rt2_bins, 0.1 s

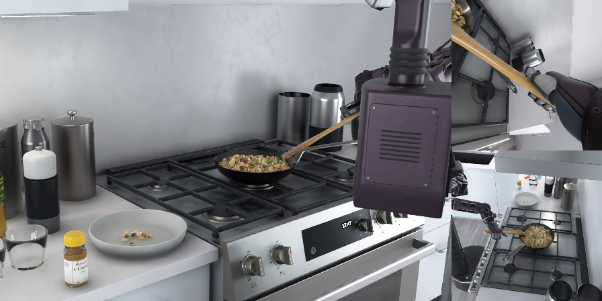R 187 -630 193, -23 -38 -90, 50 -84 22, 0, tips 54 81 67, 19 39 58, 4 39 55, -10 37 51, -24 40 48. Camera -8 1107 580, 32 -91 -26, -94 -34 2

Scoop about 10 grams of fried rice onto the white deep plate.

0 128 128 127 128 128 128 255 128 128 128 128 128 128 128 128 128 128 128 128 128 128 128
